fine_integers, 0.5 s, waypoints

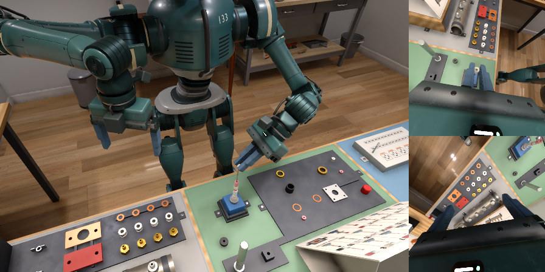R 399 -274 1142, 0 -1 -100, 50 86 -1, 110. L 443 -10 1021, 1 -71 -70, -100 0 -1, 12. Base. Camera 829 -256 1539, -69 25 -68, 34 94 0
39906,-27357,114191,8180,30261,-188,11000,44264,-1000,102119,17621,-17580,7394,1163,0,0,0

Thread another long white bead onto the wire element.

39882,-27314,114194,8177,30261,-191,11000,44245,-1165,98729,17628,-17577,7414,677,-5,20,1
